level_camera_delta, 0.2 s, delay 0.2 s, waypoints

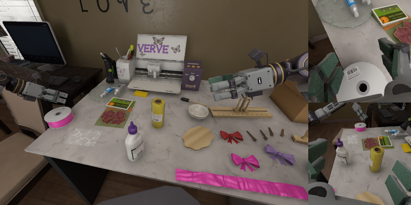R 187 217 369, -90 39 18, 32 31 90, 112. L -499 390 565, 51 71 49, 84 -29 -45, 78. Camera 512, 0 60 80, 100 0 0

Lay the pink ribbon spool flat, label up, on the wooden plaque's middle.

R500500500500500500501 L451495463492489466500
